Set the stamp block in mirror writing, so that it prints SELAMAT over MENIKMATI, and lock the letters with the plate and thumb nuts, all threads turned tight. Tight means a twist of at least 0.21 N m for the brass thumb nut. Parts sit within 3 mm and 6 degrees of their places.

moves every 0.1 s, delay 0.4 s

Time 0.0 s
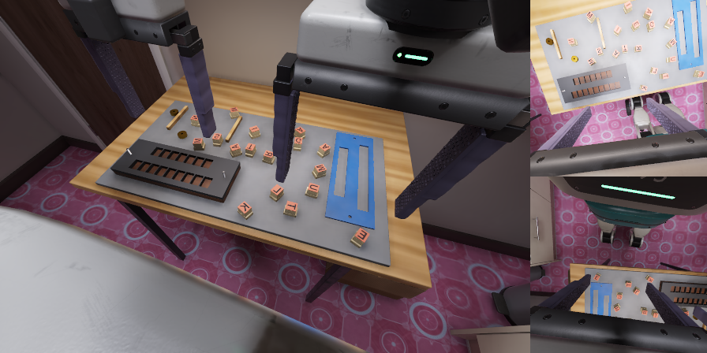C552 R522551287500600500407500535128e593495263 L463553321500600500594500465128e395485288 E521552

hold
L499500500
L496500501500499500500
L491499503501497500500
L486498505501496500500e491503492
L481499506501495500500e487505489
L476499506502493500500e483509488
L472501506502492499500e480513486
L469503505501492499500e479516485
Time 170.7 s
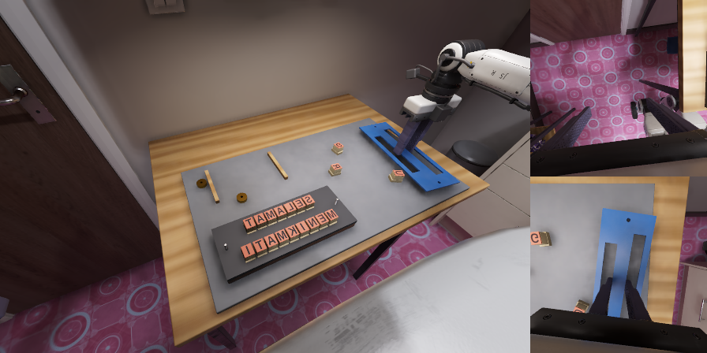C547 R607607378500600499596500528029e615534304 L396581259500600500590500543128e371543194 E475547

hold
hold
R500500500500500500510
hold
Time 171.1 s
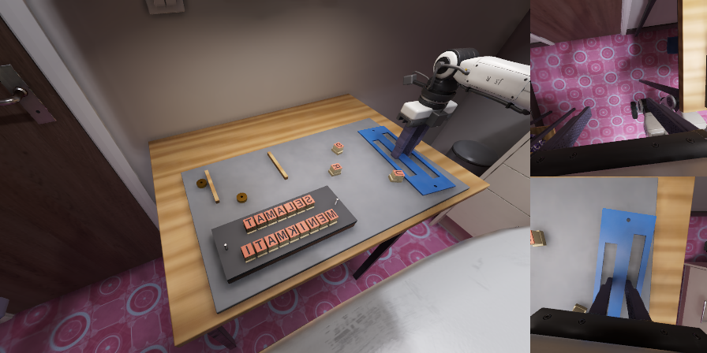C547 R607610378500600499596500528029e615535304 L396581259500600500590500543128e371542194 E475547

hold
hold
R500497500
R500492500
R500487500500499500540
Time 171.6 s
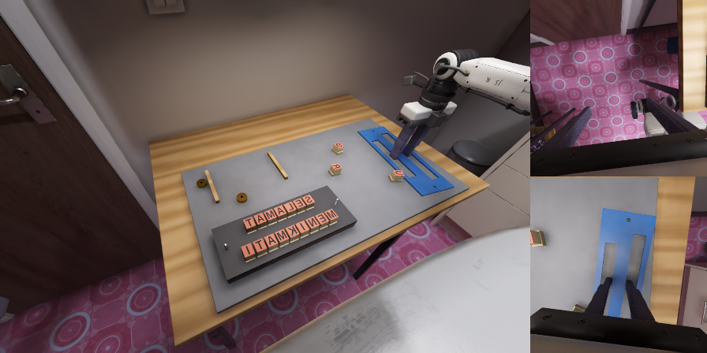C547 R607610378500600500596500528039e615535304 L396581259500600500590500543128e371543194 E475547

R500484500500499500540
R500485499500500500540
R500487500500500500540
R500492500500500500540
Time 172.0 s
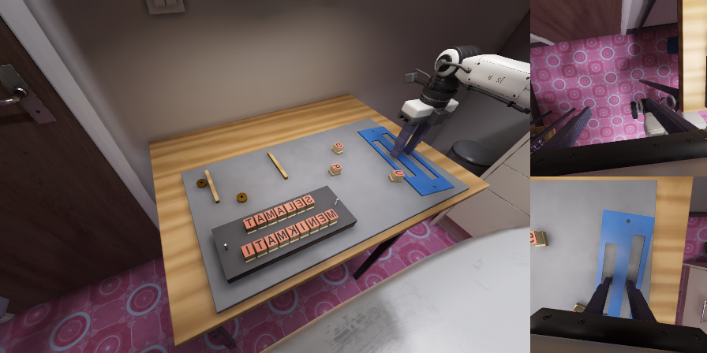C547 R607607378500600500596500529060e616534304 L396581259500600500590500543128e371542194 E475547

R500496500500500500540
R500498500500500500527
R500499500
hold
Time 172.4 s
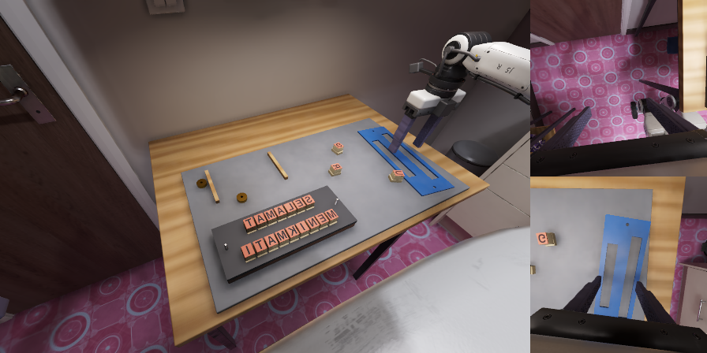C547 R607601378500600500596500529082e616533303 L396581259500600500590500543128e371543194 E475547

hold
hold
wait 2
R500506500
R500513500500501500500
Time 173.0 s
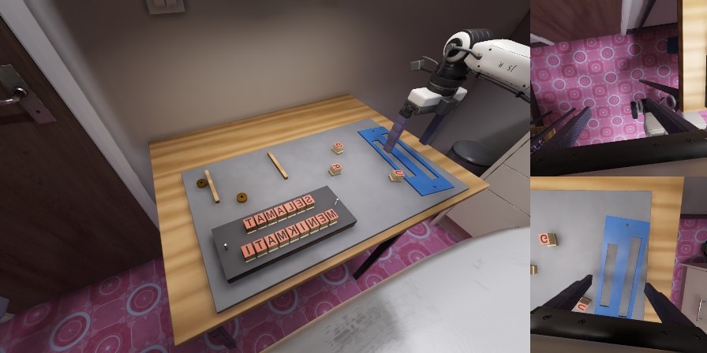C547 R607601378500600500596500529120e616533303 L396581259500600500590500543128e371542194 E475547

R500516500
R500515500
R500512500
R500509500
R500506500
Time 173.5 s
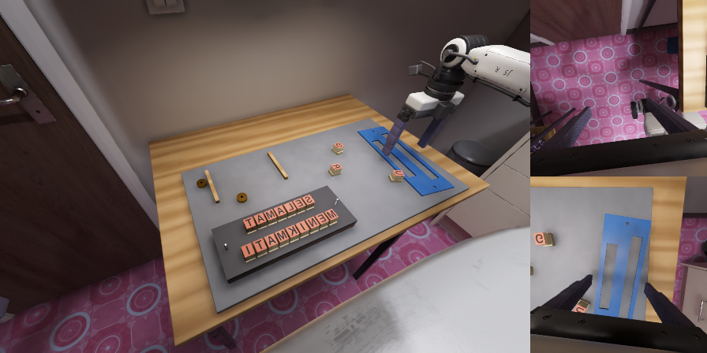C547 R607604378500600500596500528120e616534303 L396581259500600500590500543128e371542194 E475547

R500504500
hold
hold
R500500500500500500460
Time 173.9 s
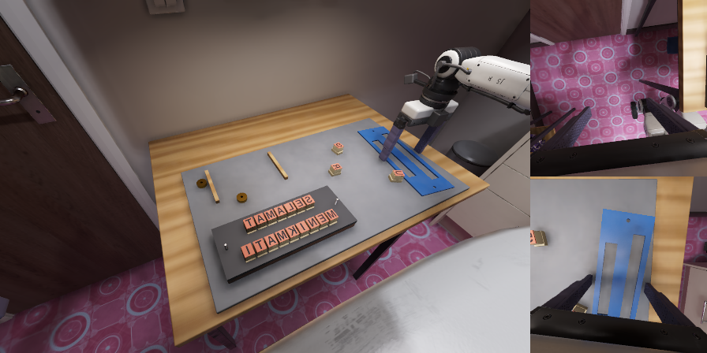C547 R607610378500600500596500528120e616535303 L396581259500600500590500543128e371542194 E475547

R500500500500500500460
R500500500500500500460
hold
R500500500500500500460
R500500500500500500490
R500500500500500500490
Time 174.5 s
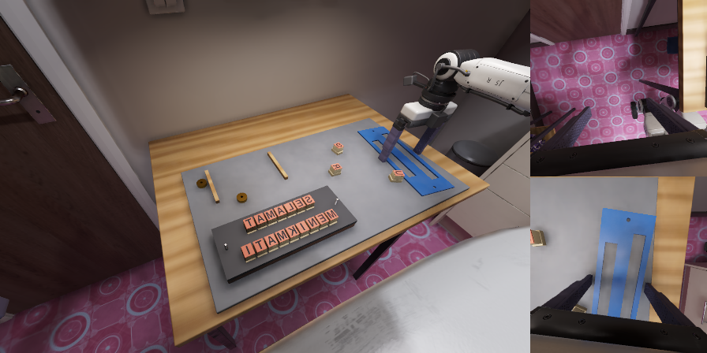C547 R607610378500600500596500528119e616535303 L396581259500600500590500543128e371542194 E475547

R500500500500500500490
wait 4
R500492500
R500484500
R499477500
R498473499
R493475495500503500500
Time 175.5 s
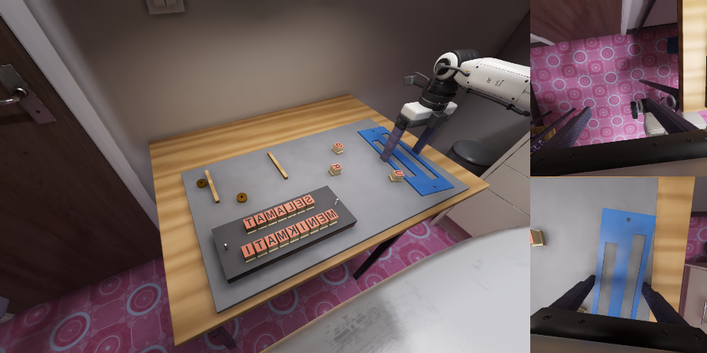C547 R607610378500600500596500528107e616535303 L396581259500600500590500543128e371542194 E475547

R484480489500507500500
R469487479500513500500
R456493470500519500500
R451497465499521500500
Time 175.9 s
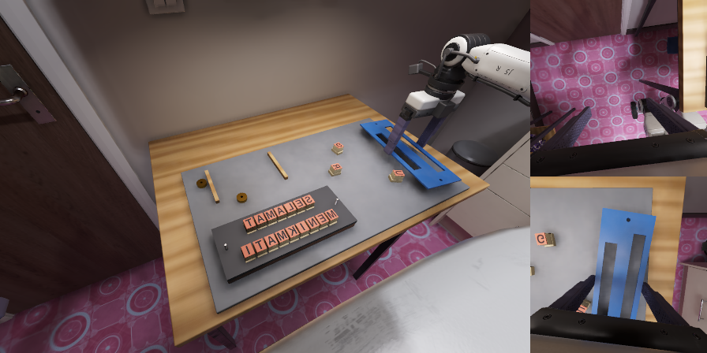C547 R607601377500600500596500528107e616533303 L396581259500600500590500543128e371543194 E475547

R449499465499521501500
R449500465499521501500
R449500465499521501500
R449500465499521501500e495496506 Le500500501
